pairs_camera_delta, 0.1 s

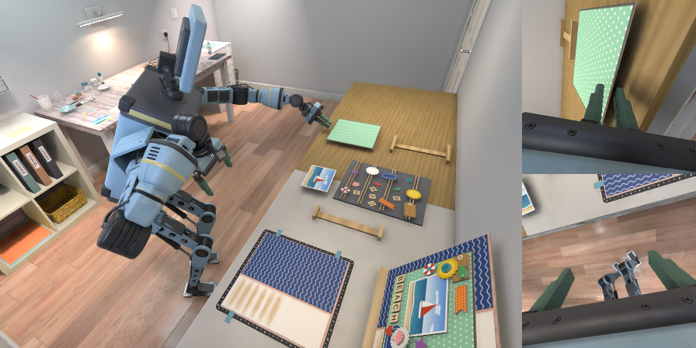R -131 11 908, 28 65 71, -43 74 -52, 110. L 354 -260 1512, 80 60 -3, -38 55 74, 17. Base. Camera 819, -7 -77 -63

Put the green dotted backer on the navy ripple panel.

R: position x=+0 y=+0 z=+0 | L: position x=+11 y=+10 z=+3 rotation rx=-1.4 ry=+2.1 rz=-2.5 | base forward=+0 left=+0 turn_left=+0.0
